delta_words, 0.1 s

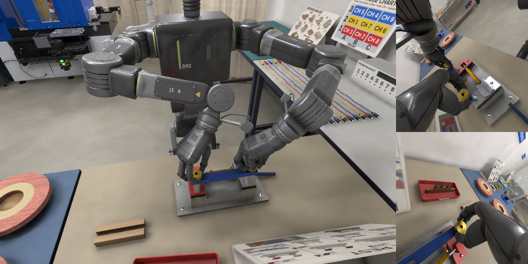R -18 476 398, 1 100 0, -73 1 -69, 24, tips 13 27 124, 24 66 125, 6 66 125, -10 43 56, -22 42 51. L 141 476 426, 0 100 0, 100 0 -1, 24, tips 16 -27 124, 24 -66 125, 7 -67 125, -10 -42 57, -22 -41 51. Base. Camera 638, -2 63 78, 100 3 0

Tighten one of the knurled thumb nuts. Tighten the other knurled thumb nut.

R right 1 up 1 cw 15 tipleft 1 close 15t503511498i499495499m500495499r499499501l500500500 L left 1 up 1 near 1 cw 16 close 15t500489497i499505499m500504499r500500500l501501501 B500500500
